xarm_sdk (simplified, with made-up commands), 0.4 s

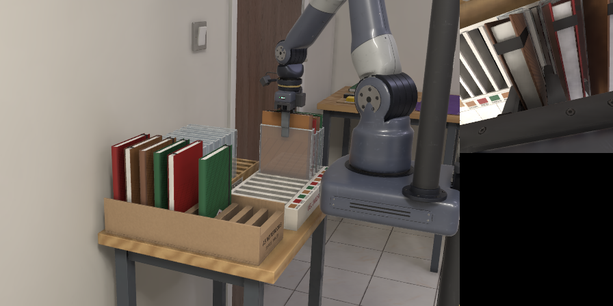R 348 -157 180, 0 0 -100, 0 -100 0, 23. Base. Camera -142 1338 564, 39 -88 -28, -91 -41 2
arm.set_servo_cartesian([348.0, -157.2, 179.8, 180.0, -0.2, 0.1])
arm.set_gripper_position(180)
base.move(0.0, 0.0, 0.0)

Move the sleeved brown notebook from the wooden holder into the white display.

arm.set_servo_cartesian([347.1, -157.4, 159.7, 180.0, -0.1, 0.1])
arm.set_gripper_position(219)
base.move(0.0, 0.1, 0.0)
